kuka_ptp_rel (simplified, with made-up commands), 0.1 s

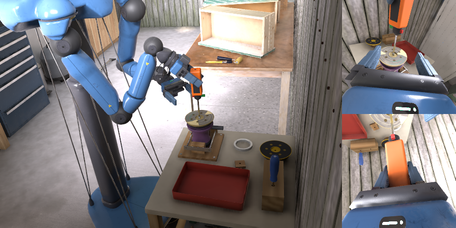R joints -37 17 136 -11 -106 7, 486 39 1130, 68 29 -67, -38 92 0, 46. L joints -21 -36 138 19 -23 161, 398 61 1023, 86 -47 -17, -48 -88 0, 94. Torso joints 684. Base. Camera 1063 -1038 1720, -48 71 -51, 86 50 -11

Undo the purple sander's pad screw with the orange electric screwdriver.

R: GRIP(36.4)
